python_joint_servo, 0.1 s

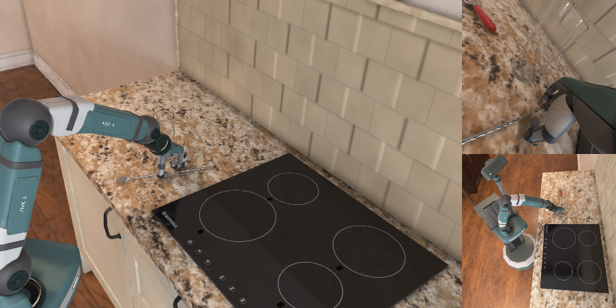R joints -61 16 108 23 0, 308 488 -5, -3 -5 -100, 48 88 -6, 22, tips 16 21 107, 17 73 107, 6 43 74. Torso joints 491. Camera 642 -645 879, -11 82 -57, 99 15 3
arm.servo_j([-1.072, 0.278, 1.878, 0.395, -0.002])
arm.gripper.move(0.022)
arm.move_thumb(0.016, 0.021, 0.107)
arm.move_index(0.017, 0.073, 0.107)
arm.move_middle(0.006, 0.043, 0.074)
torso.move(0.491)

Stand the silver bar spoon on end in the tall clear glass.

arm.servo_j([-1.073, 0.275, 1.875, 0.401, -0.002])
arm.move_index(0.016, 0.074, 0.107)
